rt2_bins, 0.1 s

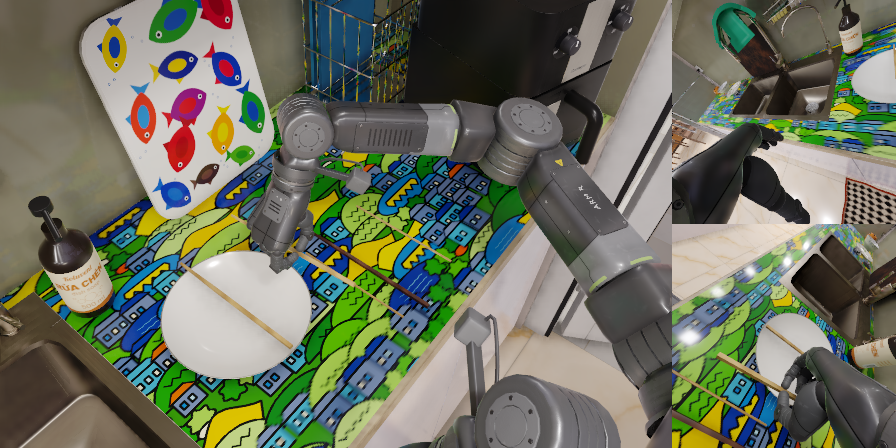R 481 -494 929, -19 -19 -96, 68 68 -27, 0, tips 17 37 106, 19 54 108, 6 45 64, -10 42 57, -22 41 52. L 430 -81 1064, 0 0 -100, -100 0 0, 96, tips 15 12 123, 21 -106 124, 4 -106 125, -13 -107 122, -28 -104 102. Camera 480 67 1643, -7 -65 -75, -99 10 0

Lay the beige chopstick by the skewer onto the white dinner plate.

0 142 139 126 124 131 128 255 128 128 128 128 128 128 128 128 128 128 128 128 128 128 128 128 128 128 128 128 128 0 128 128 128 128 128 128 128 128 128 128 128 128 128 128 128
